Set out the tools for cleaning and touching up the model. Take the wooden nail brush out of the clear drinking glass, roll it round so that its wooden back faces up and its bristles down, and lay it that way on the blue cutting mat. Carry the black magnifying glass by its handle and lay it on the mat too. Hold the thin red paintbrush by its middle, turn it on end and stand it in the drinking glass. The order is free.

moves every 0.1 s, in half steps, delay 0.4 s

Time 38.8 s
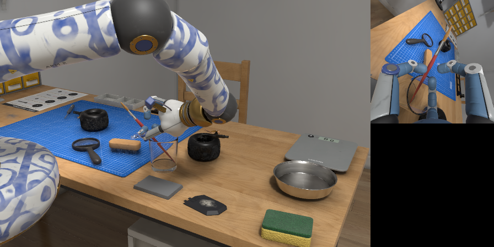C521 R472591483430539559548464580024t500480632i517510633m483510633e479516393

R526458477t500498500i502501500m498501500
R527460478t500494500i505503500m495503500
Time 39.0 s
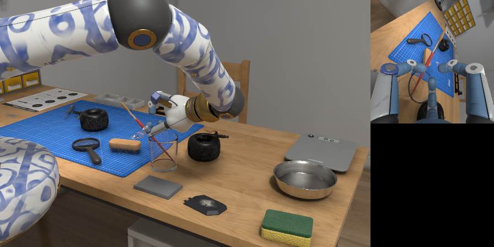C521 R475587480430539560548464580027t500478632i518511633m481511633e478514392

R527462478t500498500i501501500m499501500
R525466479t500495501i505503500m495503500
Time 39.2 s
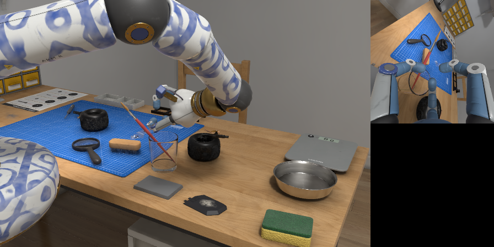C521 R479582476430539560548464580031t500476632i520512633m480512633e478512390

R520470484
R511482492t500497500
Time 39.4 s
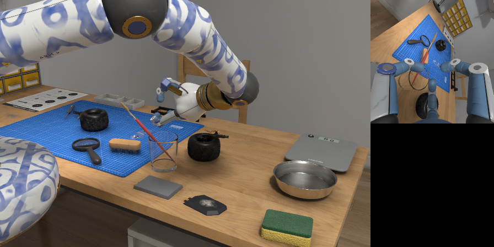C521 R482577474430540560548464580036t500474632i522513633m477513633e477510389

R504494497
hold
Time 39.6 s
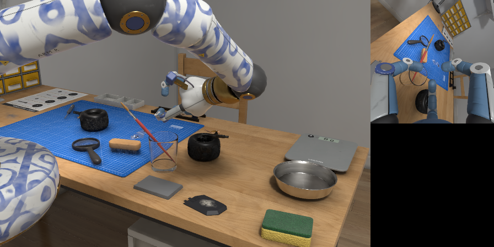C521 R485573471430539560548464580041t500471632i524514633m476514633e476508388

hold
hold
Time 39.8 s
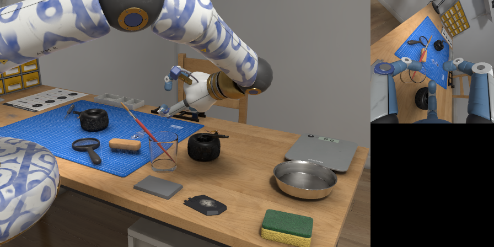C521 R487570470430540560548464580047t500469633i527516633m473516633e476507387

hold
hold
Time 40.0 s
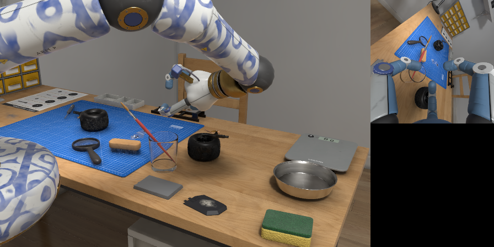C521 R487570470430539559548464580048t500468633i528516633m472516633e476507387

hold
hold
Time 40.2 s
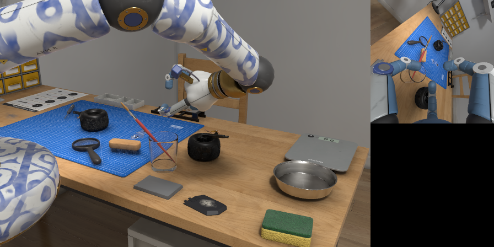C521 R487570470430539559548464580048t500468633i528516633m472516633e476507387

hold
hold
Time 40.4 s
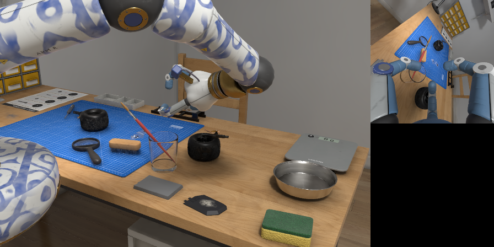C521 R487570470430539559548464580048t500468633i528516633m472516633e476507387

hold
hold
